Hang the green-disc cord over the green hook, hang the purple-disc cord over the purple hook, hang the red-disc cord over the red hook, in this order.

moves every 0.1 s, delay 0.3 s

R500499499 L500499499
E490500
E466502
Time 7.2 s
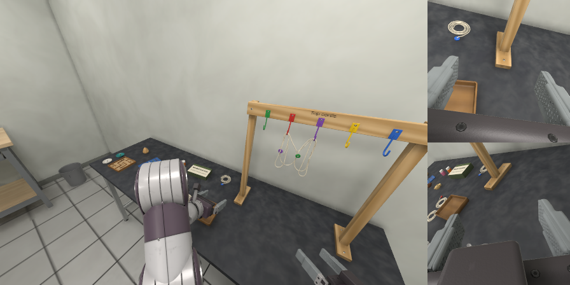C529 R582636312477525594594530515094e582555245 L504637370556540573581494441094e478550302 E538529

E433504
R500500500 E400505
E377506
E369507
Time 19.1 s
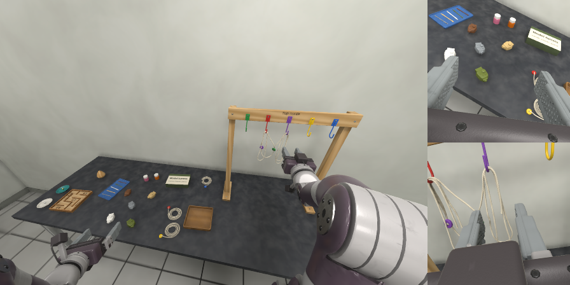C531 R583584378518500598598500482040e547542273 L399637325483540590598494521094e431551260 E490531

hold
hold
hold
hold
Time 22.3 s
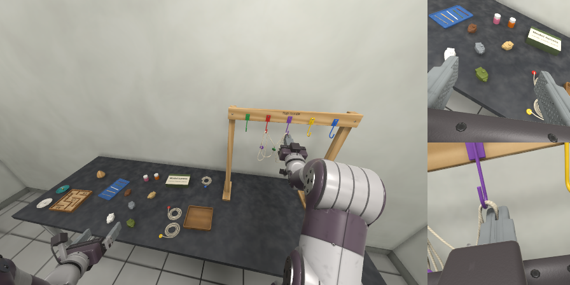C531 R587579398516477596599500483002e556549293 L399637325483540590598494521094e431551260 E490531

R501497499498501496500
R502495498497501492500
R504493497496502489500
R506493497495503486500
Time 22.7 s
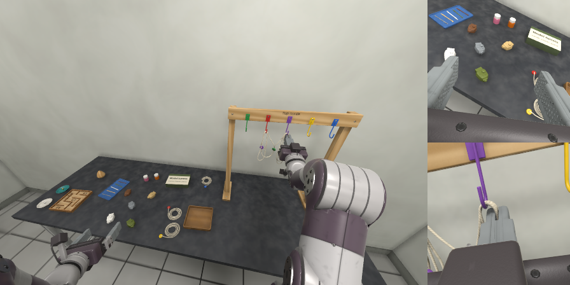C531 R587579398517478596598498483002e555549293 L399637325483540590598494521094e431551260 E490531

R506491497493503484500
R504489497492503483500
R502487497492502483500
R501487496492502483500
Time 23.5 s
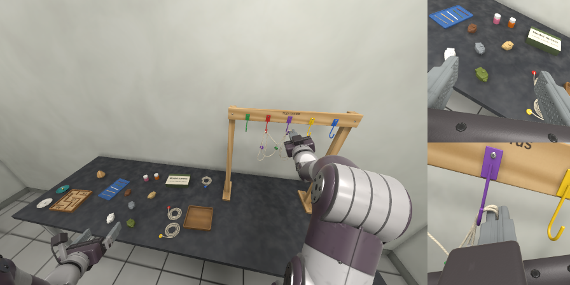C531 R590571396516490598586452481002e553545285 L399637325483540590598494521094e431551260 E490531

R497487496493501483500
R494488495494501483500
R491490494495500482500
R490492491496500482500
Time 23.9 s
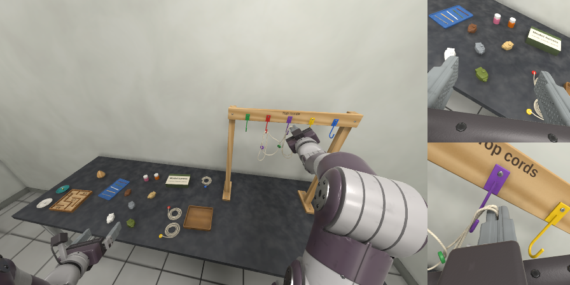C531 R589566395516498599571431487002e550543280 L399637325483540590598494521094e431551260 E490531

R491496482497500482500
R496498474497500483500e491494480 Le501500500
R511501474497500487500
R525504478498500491500
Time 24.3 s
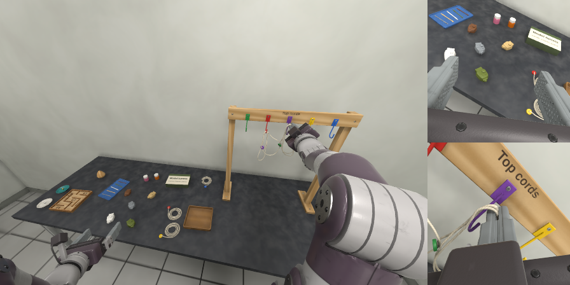C531 R586563390517500599550414491002e547542274 L399638325483540590598494521094e431551260 E490531

R527506483499500494500
R517505487499500495500
R489501493499500496500
R461498499500500496500
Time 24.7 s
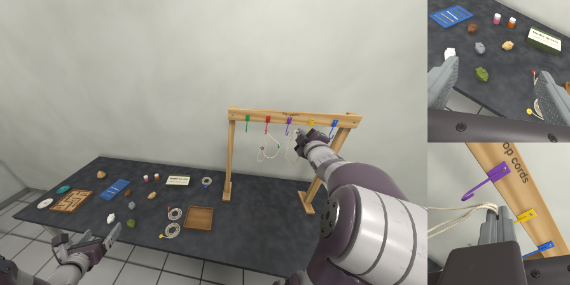C531 R593565381516500599536407494002e546541271 L399638325483540590598494521094e431552260 E490531

R445496502500500496500
R443497503499499497500
R444497504499499497500
R445498507499499497500
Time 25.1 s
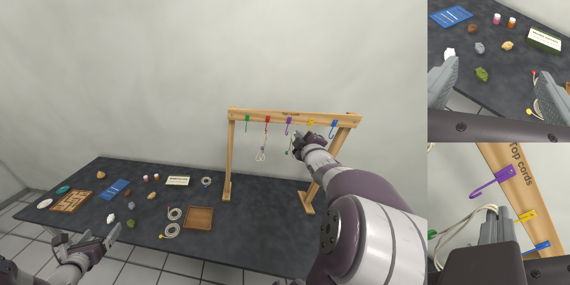C531 R581565380518499598530405494002e542541265 L399638325483540590598494521094e431552260 E490531

R445499510
R445499513500498499500
R448499515500498499500
R454499516
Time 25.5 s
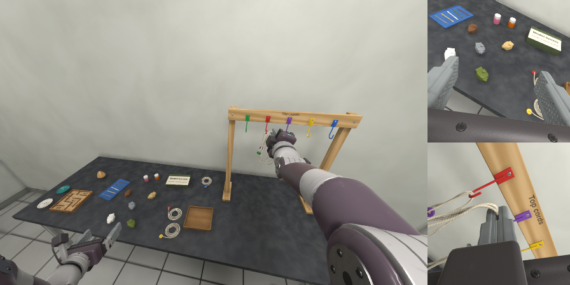C531 R558564382518500598526404495002e543541261 L399638325483540590598494521094e431552260 E490531

R465499514
R477499510
R488499505
hold
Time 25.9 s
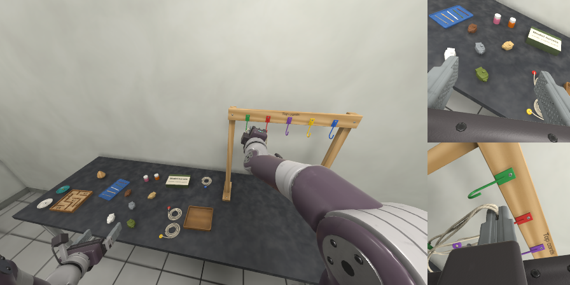C531 R540564388517501599526403496002e543541268 L399638325483540590598494521094e431552260 E490531

hold
hold
hold
hold
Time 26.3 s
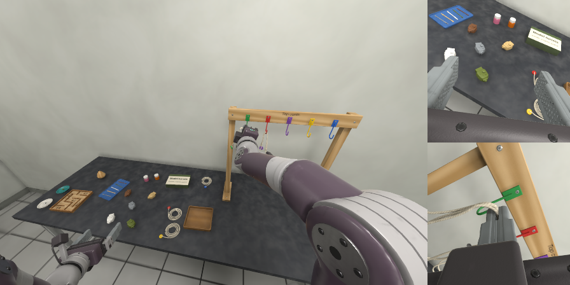C531 R536564390516500599526403496002e542541270 L399638325483540590598494521094e431552260 E490531

R501499500
R502499500
hold
hold
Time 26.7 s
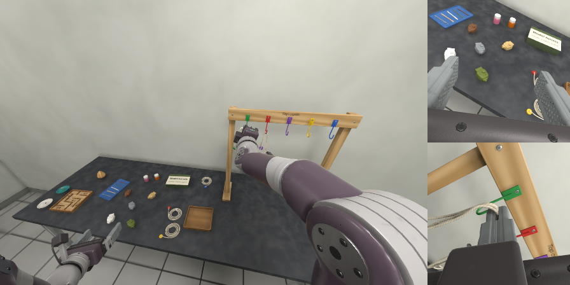C531 R536564390516500599526403496002e542541270 L399638325483540590598494521094e431552260 E490531

hold
hold
hold
hold
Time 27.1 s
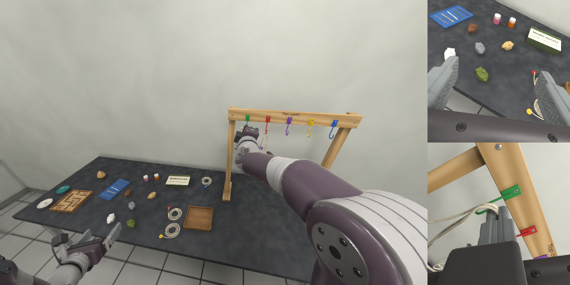C531 R537564390516500599526403496002e542541270 L399638325483540590598494521094e431552260 E490531

hold
hold
hold
hold
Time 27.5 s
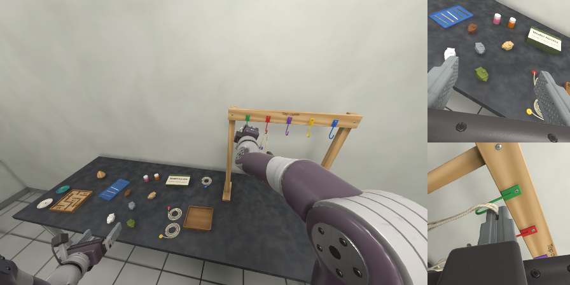C531 R537564390516500599526403496002e542541270 L399638325483540590598494521094e431552260 E490531

hold
hold
hold
hold
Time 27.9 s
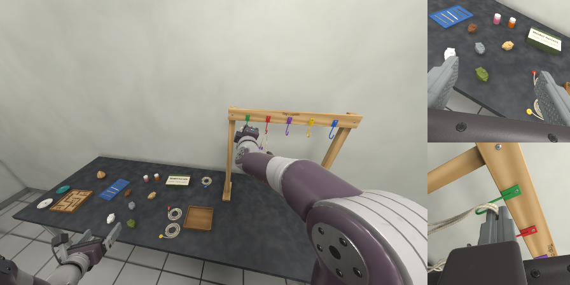C531 R537564390516500599526403496002e542541270 L399638325483540590598494521094e431552260 E490531

hold
hold
hold
hold
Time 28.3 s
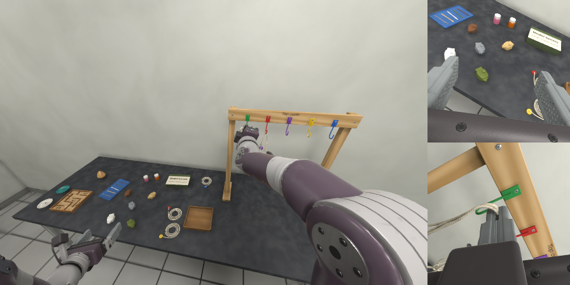C531 R537564390516500599526403496002e542541270 L399638325483540590598494521094e431552260 E490531

hold
hold
hold
hold
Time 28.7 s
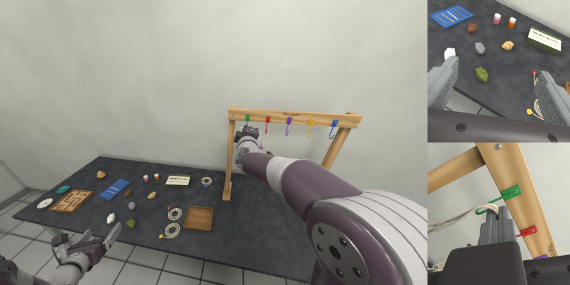C531 R537564390516500599526403496002e542541270 L399638325483540590598494521094e431552260 E490531

R502500509499500497500
R505500520499500494500
R506501526499500494500
R506500526500500495500
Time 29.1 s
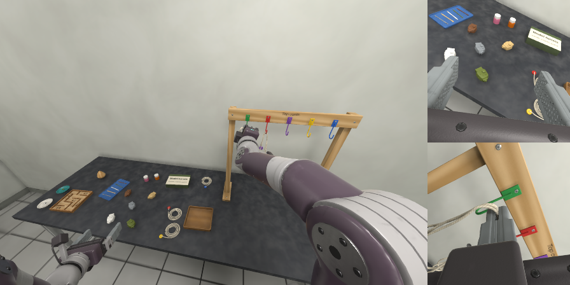C531 R537564391517500599524403496002e542541271 L399638325483540590598494521094e431552260 E490531

R507500522500500498500
R509500516501500501500
R513500507501500505500
R517501500501500509500
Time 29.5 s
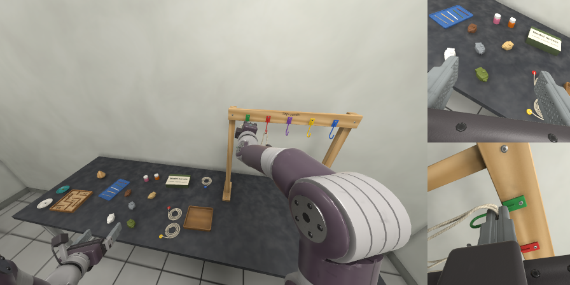C531 R539564402517500599518402497002e541542280 L399638325483540590598494521094e431552260 E490531

R517504498502500511500
R514507499502501513500
R508509501503501515500
R503511501503501516500
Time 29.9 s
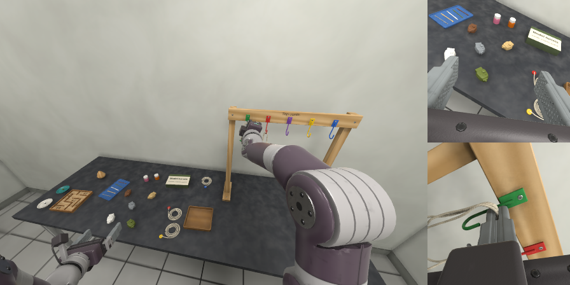C531 R545565404516500599529404496002e542542282 L399638325483540590598494521094e431552260 E490531

R500512500503500517500
R500512499503500518500
R500510499503500517500
R500510499503500517500e499500504
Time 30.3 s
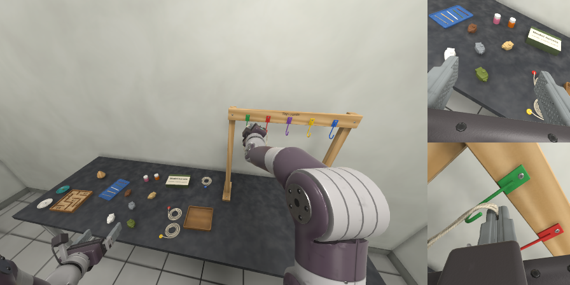C531 R547571404517500599553416491002e542543284 L399638325483540590598494521094e431552260 E490531

R499509499502500516500e499499504
R498508499502500514500e499500503
R498506499502500511500e499501502
R500504499501500508500e499501502
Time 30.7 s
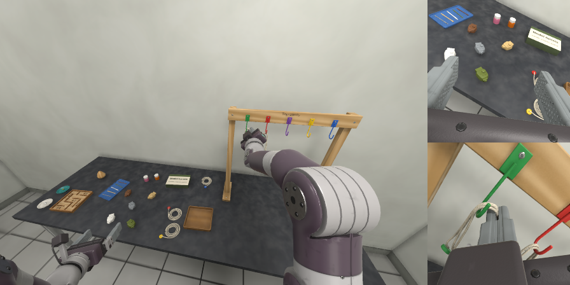C531 R547575404517500599571431488002e542544286 L399639325483540590598494521094e431552260 E490531

Re500500501
hold
hold
R500499499
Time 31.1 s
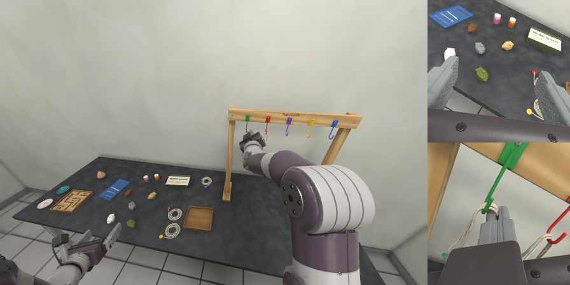C531 R546577404517500599578438487002e542545287 L399639325483540590598494521094e431552260 E490531

hold
R500499499501500500510
R502498499
R504498498500500501507
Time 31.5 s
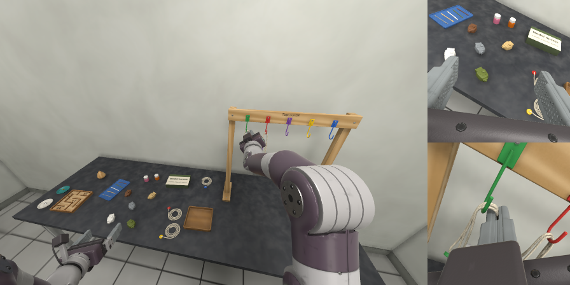C531 R546577404517500599578438487004e542545287 L399639325483540590598494521094e431552260 E490531

R503499490500500505500
R500501482502500509504
R498502475503500513500
R499503473503500516504
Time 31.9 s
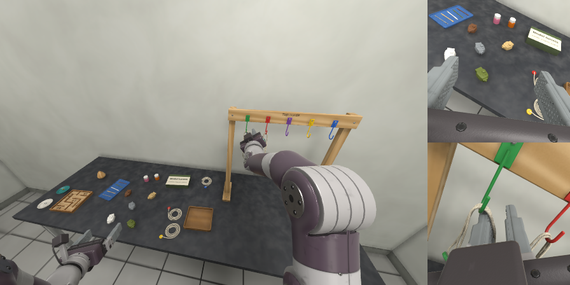C531 R547577402517500599580442487023e542544285 L399639325483540590598494521094e430552260 E490531

R505504476504500518500
R512504481505500518504
R517504485505500518500
R520504488506500518503
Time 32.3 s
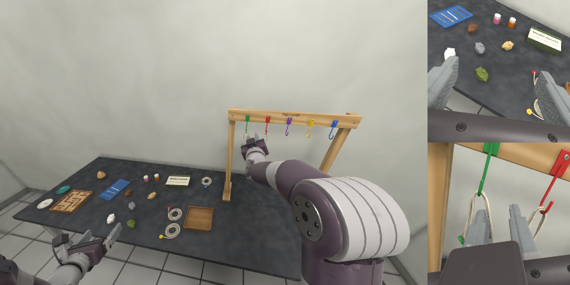C531 R547578393516499599590460485027e542543277 L399639325483540590598494521094e431552260 E490531

R520504489506500518500
R518504490505500516500
R514503492504500512500
R510502495503500508500
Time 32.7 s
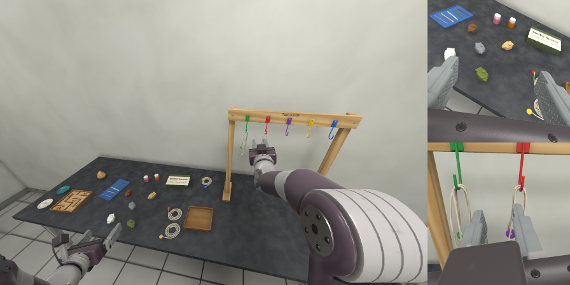C531 R555581387516495599598489483034e543544274 L399639325483540590598494521094e430552260 E490531

R505501497501500504500
R502500499500500502503
hold
hold
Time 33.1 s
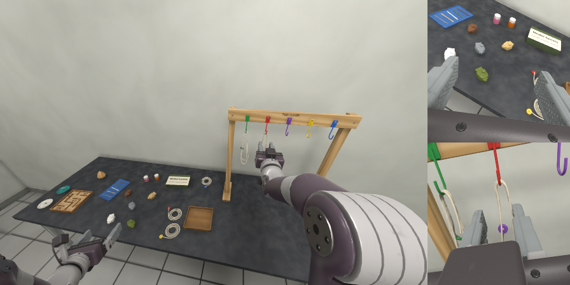C531 R559582385516493598599500484034e544544273 L399639325483540590598494521094e430552260 E490531

hold
hold
hold
hold
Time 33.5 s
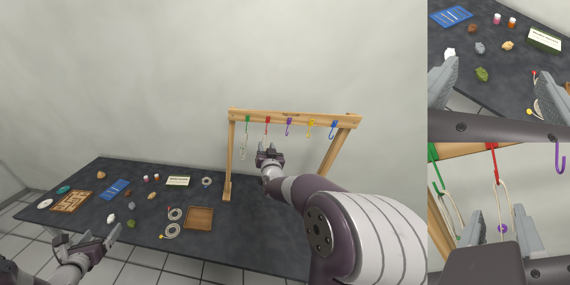C531 R559582385516494598599500484037e544544273 L399639325483540590598494521094e431552260 E490531

hold
hold
hold
hold
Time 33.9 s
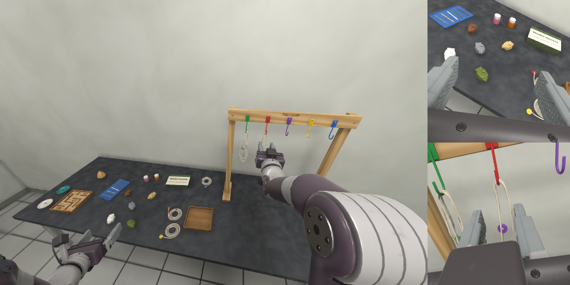C531 R559582385516494598599500484037e544544273 L399639325483540590598494521094e431552260 E490531

hold
hold
hold
hold
